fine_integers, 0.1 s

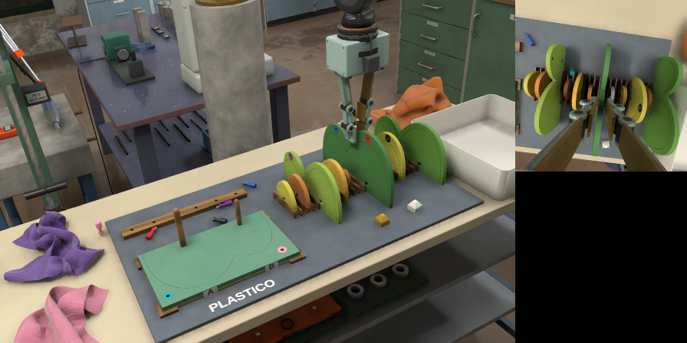R 709 46 160, 0 0 -100, -38 -92 0, 20. Camera 116 1029 751, 59 -62 -52, -75 -65 -9
70883,4638,15969,30790,-6101,-63,2014

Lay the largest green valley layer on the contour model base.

70875,4656,15686,30799,-6106,-1,2017
